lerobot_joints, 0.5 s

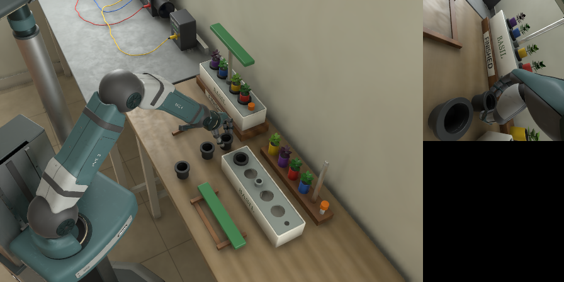R joints -81 42 101 -4 -30, 158 614 54, 31 8 -95, -25 97 0, 48, tips 15 14 124, 21 78 126, 4 77 126. Torso joints 666. Base. Camera 661 -203 1154, -37 54 -76, 82 57 0
{"j1.pos": -81.3, "j2.pos": 41.9, "j3.pos": 101.3, "j4.pos": -4.1, "j5.pos": -29.7, "grip.pos": 51, "thumb_x.pos": 15.2, "thumb_y.pos": 14.2, "thumb_z.pos": 124.5, "index_x.pos": 21.2, "index_y.pos": 78.3, "index_z.pos": 125.5, "middle_x.pos": 3.8, "middle_y.pos": 77.1, "middle_z.pos": 125.5, "t1.pos": 666.5, "forward.pos": 0.0, "left.pos": 0.0, "turn_left.pos": 0.0}

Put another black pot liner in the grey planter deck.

{"j1.pos": -81.3, "j2.pos": 41.9, "j3.pos": 101.3, "j4.pos": -4.1, "j5.pos": -29.7, "grip.pos": 32, "thumb_x.pos": 16.2, "thumb_y.pos": 27.2, "thumb_z.pos": 122.5, "index_x.pos": 20.8, "index_y.pos": 68.9, "index_z.pos": 124.5, "middle_x.pos": 4.1, "middle_y.pos": 74.0, "middle_z.pos": 124.6, "t1.pos": 666.5, "forward.pos": 0.0, "left.pos": 0.0, "turn_left.pos": 0.0}
